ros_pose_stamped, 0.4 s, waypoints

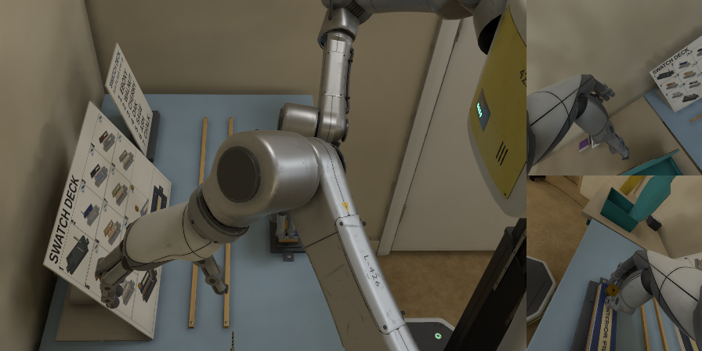R 429 -120 61, -1 -1 -100, 27 96 -2, 20, tips 16 33 134, 25 69 135, 7 69 135, -11 45 61. L 617 299 479, 0 0 -100, -100 0 0, 104, tips 9 10 133, 25 -112 135, 6 -113 135, -11 -113 131. Base. Camera 528 689 1076, -3 -69 -73, -100 2 2
right_pose: {position: {x: 0.4294, y: -0.1198, z: 0.0611}, orientation: {x: -0.135, y: -0.991, z: 0.007, w: 0.006}}
right_gripper: {position: 0.0202}
right_thumb: {thumb_x: 0.0157, thumb_y: 0.0328, thumb_z: 0.1337}
right_index: {index_x: 0.0254, index_y: 0.0693, index_z: 0.1351}
right_middle: {middle_x: 0.0071, middle_y: 0.0691, middle_z: 0.1346}
right_ring: {ring_x: -0.0106, ring_y: 0.0453, ring_z: 0.0611}
left_pose: {position: {x: 0.6174, y: 0.2986, z: 0.4792}, orientation: {x: 0.707, y: -0.707, z: 0.000, w: 0.001}}
left_gripper: {position: 0.1037}
left_thumb: {thumb_x: 0.0088, thumb_y: 0.0100, thumb_z: 0.1331}
left_index: {index_x: 0.0249, index_y: -0.1124, index_z: 0.1349}
left_middle: {middle_x: 0.0065, middle_y: -0.1126, middle_z: 0.1353}
left_ring: {ring_x: -0.0113, ring_y: -0.1133, ring_z: 0.1313}
base: {forward: 0.0000, left: 0.0000, turn_left: 0.000}

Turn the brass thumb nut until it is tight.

right_pose: {position: {x: 0.4294, y: -0.1187, z: 0.0612}, orientation: {x: -0.530, y: -0.848, z: 0.002, w: 0.000}}
right_gripper: {position: 0.0055}
right_thumb: {thumb_x: 0.0157, thumb_y: 0.0451, thumb_z: 0.1306}
right_index: {index_x: 0.0244, index_y: 0.0649, index_z: 0.1339}
right_middle: {middle_x: 0.0069, middle_y: 0.0637, middle_z: 0.1326}
right_ring: {ring_x: -0.0106, ring_y: 0.0461, ring_z: 0.0607}
left_pose: {position: {x: 0.6169, y: 0.3001, z: 0.4789}, orientation: {x: 0.707, y: -0.707, z: 0.000, w: 0.001}}
base: {forward: -0.0001, left: 0.0000, turn_left: 0.000}
